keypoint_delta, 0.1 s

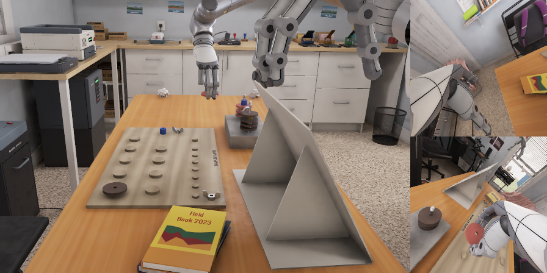R 19 275 1173, -1 100 0, 13 0 -99, 50, tips 13 18 134, 25 84 135, 7 83 135, -11 47 60. L 119 65 392, 0 100 0, 96 0 28, 104, tips 9 10 133, 25 -112 135, 6 -113 135, -11 -113 131. Base. Camera 453, 1 34 94, 100 -2 0

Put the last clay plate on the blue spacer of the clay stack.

R535494540499500484509500517t501515498i499493499m500492499r500499500 L500500500500500500500500500 B500500500
